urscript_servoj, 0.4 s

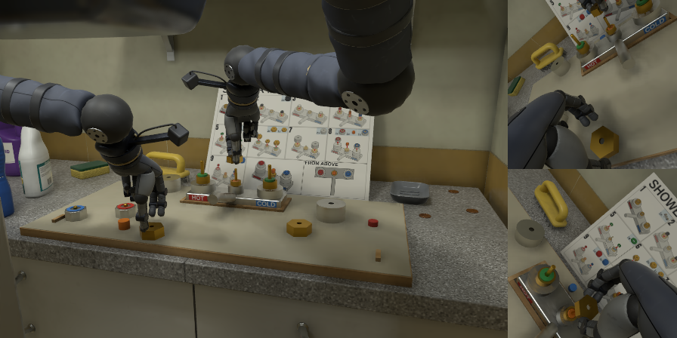R joints 43 12 -57 78 22 -64 34, 604 0 126, -1 0 -100, 94 33 -1, 26, tips 15 26 124, 24 67 125, 6 67 125, -10 42 56, -22 41 51. L joints 40 36 -93 115 1 -85 99, 390 102 56, 0 0 -100, -99 -15 0, 54, tips 15 -12 124, 24 -81 125, 6 -81 125, -10 -40 66, -21 -39 59. Torso joints 907. Camera -262 -254 335, 94 23 -26, 23 -97 -1
servoj([0.7584, 0.2099, -0.9984, 1.3657, 0.3792, -1.1248, 0.6004]) # right
rq_move(186) # right
set_thumb([0.015, 0.026, 0.124]) # right
set_index([0.024, 0.067, 0.125]) # right
set_middle([0.006, 0.067, 0.125]) # right
set_ring([-0.010, 0.042, 0.056]) # right
set_little([-0.022, 0.041, 0.051]) # right
servoj([0.6917, 0.6225, -1.6297, 2.0079, 0.0180, -1.4748, 1.7336]) # left
rq_move(112) # left
set_thumb([0.015, -0.012, 0.124]) # left
set_index([0.024, -0.081, 0.125]) # left
set_middle([0.006, -0.081, 0.125]) # left
set_ring([-0.010, -0.040, 0.066]) # left
set_little([-0.021, -0.039, 0.059]) # left
set_torso([0.907])

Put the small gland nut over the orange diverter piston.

servoj([0.7520, 0.2160, -1.0014, 1.3463, 0.4045, -1.0801, 0.5591]) # right
rq_move(225) # right
set_thumb([0.016, 0.042, 0.120]) # right
set_index([0.023, 0.058, 0.123]) # right
set_middle([0.006, 0.058, 0.122]) # right
set_little([-0.021, 0.041, 0.052]) # right
servoj([0.6917, 0.6231, -1.6297, 2.0078, 0.0181, -1.4739, 1.7336]) # left
set_index([0.024, -0.081, 0.124]) # left
set_little([-0.021, -0.039, 0.060]) # left
